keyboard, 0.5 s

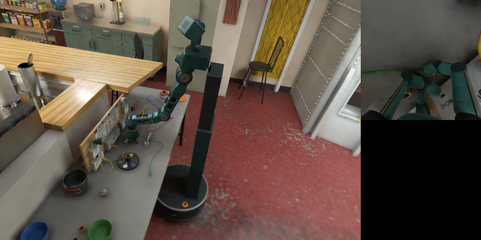R -322 1273 1297, -42 91 1, -91 -42 3, 24, tips 0 29 105, 13 8 136, -14 8 136. Base. Camera 1269, 5 61 79, 100 -8 0

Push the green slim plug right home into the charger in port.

> d1 r11 x16 thumb 0 -1 -2 middle -1 -1 2
